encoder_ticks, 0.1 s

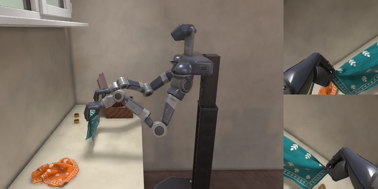R joints 4 57 -55 76 3 -65 48, 665 31 1027, 40 5 -91, 90 12 41, 0, tips 16 35 123, 21 47 124, 4 42 123, -12 47 122, -27 49 110. L joints 36 36 -32 96 10 -66 12, 629 298 1027, 40 5 -91, -90 -13 -41, 0, tips 16 -35 123, 21 -47 125, 3 -45 124, -13 -47 122, -28 -49 109. Torso joints 614. Base. Camera 181 1463 1542, 10 -95 -29, -99 -11 0
2092,2694,1420,2910,2079,1305,2599,0,16,35,123,21,47,124,4,42,123,-12,47,122,-27,49,110,2457,2461,1678,3143,2166,1300,2183,0,16,-35,123,21,-47,125,3,-45,124,-13,-47,122,-28,-49,109,614,0,0,2048

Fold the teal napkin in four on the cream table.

2092,2694,1419,2911,2079,1305,2599,0,20,68,106,18,26,113,6,36,119,-12,47,122,-27,49,110,2457,2460,1678,3144,2166,1299,2183,0,20,-68,106,18,-26,113,6,-35,119,-13,-48,122,-28,-49,109,614,0,0,2048
